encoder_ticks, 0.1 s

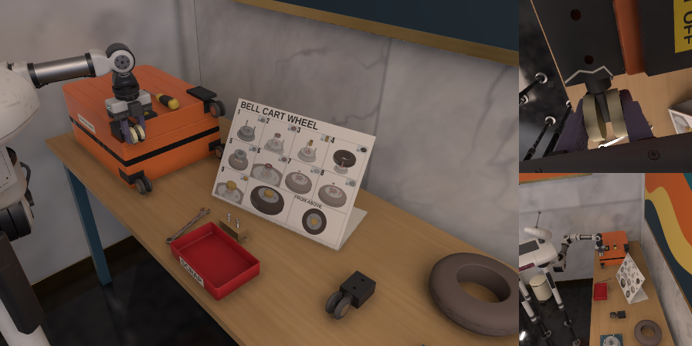R joints -60 106 82 104 73 93 -108, 718 44 191, 0 -1 -100, 88 -48 0, 34. Torso joints 562. Base. Camera -142 -635 745, 79 28 -55, 33 -94 0
1370,3251,2987,3233,2874,3105,824,34,562,0,0,2048

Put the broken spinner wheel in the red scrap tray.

1385,3292,2941,3235,2822,3135,794,0,562,0,0,2048
